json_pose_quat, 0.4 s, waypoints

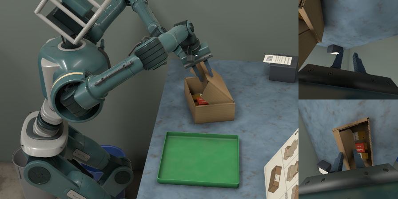R 517 -29 159, 40 -1 -92, -92 0 -40, 31. L 518 212 126, 75 26 -60, -24 96 11, 30. Base. Camera 204 -1674 1040, 5 86 -51, 100 -8 -4
{"right": {"position": [0.517, -0.029, 0.159], "rotation": [0.142, -0.691, 0.693, -0.150], "gripper": 0.031}, "left": {"position": [0.518, 0.212, 0.126], "rotation": [0.433, -0.087, 0.892, 0.102], "gripper": 0.030}, "base": [0.000, 0.000, 0.000]}

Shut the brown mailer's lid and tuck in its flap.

{"right": {"position": [0.505, -0.029, 0.139], "rotation": [0.210, -0.672, 0.677, -0.214]}, "left": {"position": [0.558, 0.221, 0.127], "rotation": [0.440, 0.068, 0.882, 0.153]}}
